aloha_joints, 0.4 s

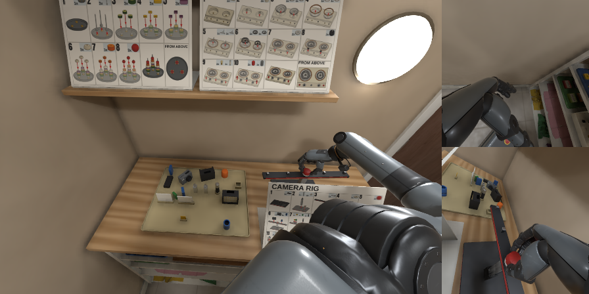R joints -47 56 39 90 99 -57 -52, 240 -678 1062, -1 1 -100, 99 13 -1, 24, tips 16 27 123, 25 68 124, 6 68 124, -14 43 56. L joints -28 6 10 74 61 -35 20, 245 304 725, 26 -76 -60, -49 -64 59, 96, tips 17 13 122, 29 -106 123, 6 -107 125, -18 -107 121. Torso joints 893. Base. Head -40 42. Camera 114 -53 1655, 57 -48 -67, -64 -77 0
[-0.485, 0.107, 0.167, 1.295, 1.060, -0.606, 0.340, 1.00, 0.017, 0.013, 0.122, 0.029, -0.106, 0.123, 0.006, -0.107, 0.125, -0.018, -0.107, 0.121, -0.821, 0.973, 0.681, 1.574, 1.733, -0.994, -0.911, 0.25, 0.016, 0.027, 0.123, 0.025, 0.068, 0.124, 0.006, 0.068, 0.124, -0.014, 0.043, 0.056, 0.893, 0.000, 0.000, 0.000, -0.697, 0.732]

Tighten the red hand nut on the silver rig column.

[-0.484, 0.107, 0.166, 1.295, 1.059, -0.605, 0.341, 1.00, 0.017, 0.013, 0.122, 0.029, -0.106, 0.123, 0.006, -0.107, 0.125, -0.018, -0.107, 0.121, -0.856, 0.768, 0.636, 1.845, 1.039, -0.796, 0.053, 0.10, 0.018, 0.041, 0.120, 0.026, 0.063, 0.123, 0.006, 0.062, 0.121, -0.013, 0.042, 0.056, 0.893, 0.000, 0.000, 0.000, -0.696, 0.732]
